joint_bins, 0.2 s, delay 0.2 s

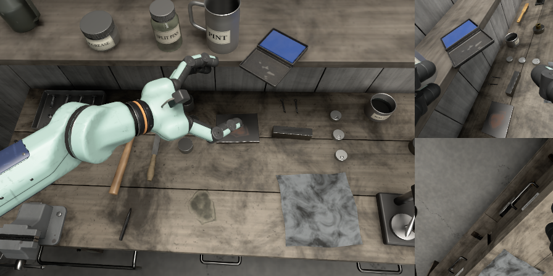R joints -31 43 7 75 -48 91 -73, 576 69 297, 0 0 -100, 0 100 0, 152, tips 0 -92 177, 15 90 178, -15 90 178. L joints 21 20 10 74 -10 22 42, 823 488 501, 90 4 -44, -12 -93 -34, 112, tips 0 68 177, 15 -66 178, -15 -66 178. Torso joints 588. Camera 640 193 1022, 19 39 -90, 84 -53 -5

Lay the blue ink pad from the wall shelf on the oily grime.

128 128 128 128 128 128 128 255 128 128 128 128 128 128 128 128 128 98 144 87 112 126 119 172 189 128 128 128 128 128 128 128 128 128 128
